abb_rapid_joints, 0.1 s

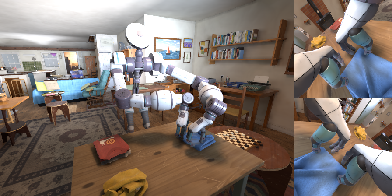R joints 86 5 -82 84 37 -110 124, 696 143 815, -7 8 -99, 61 -79 -10, 43, tips 21 27 153, 30 90 154, 6 90 154. L joints 89 36 -74 69 100 -71 -69, 797 177 817, 0 11 -99, 8 99 11, 44, tips 21 -26 153, 30 -90 155, 6 -90 155. Torso joints 472. Base. Camera 1388 -336 1308, -92 30 -27, 31 95 -2
T_ROB_R: MoveAbsJ [85.8,5.1,-82.5,83.6,36.5,-110.1,123.9], vmax, fine, tool0;
T_ROB_R: g_MoveTo 43.2;
T_ROB_R: Set_thumb [20.9,26.5,153.0];
T_ROB_R: Set_index [29.9,89.8,154.4];
T_ROB_R: Set_middle [5.8,90.4,154.4];
T_ROB_L: MoveAbsJ [88.7,35.9,-73.9,69.1,99.7,-71.3,-69.4], vmax, fine, tool0;
T_ROB_L: g_MoveTo 43.8;
T_ROB_L: Set_thumb [21.0,-25.7,153.0];
T_ROB_L: Set_index [30.3,-89.9,154.6];
T_ROB_L: Set_middle [5.5,-89.9,154.5];
Set_torso [472.1];
Set_base [0.0,0.0,0.0];

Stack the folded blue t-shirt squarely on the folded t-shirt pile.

T_ROB_R: MoveAbsJ [86.5,5.3,-84.4,83.1,37.9,-108.5,125.0], vmax, fine, tool0;
T_ROB_R: g_MoveTo 43.3;
T_ROB_R: Set_thumb [21.0,26.3,153.0];
T_ROB_R: Set_index [29.9,89.9,154.4];
T_ROB_R: Set_middle [5.8,90.5,154.4];
T_ROB_L: MoveAbsJ [88.1,35.6,-74.0,68.5,99.6,-70.8,-70.0], vmax, fine, tool0;
T_ROB_L: g_MoveTo 44.1;
T_ROB_L: Set_thumb [21.2,-26.1,153.1];
T_ROB_L: Set_index [30.3,-90.0,154.6];
T_ROB_L: Set_middle [5.5,-90.0,154.5];
Set_base [0.1,0.0,0.0];
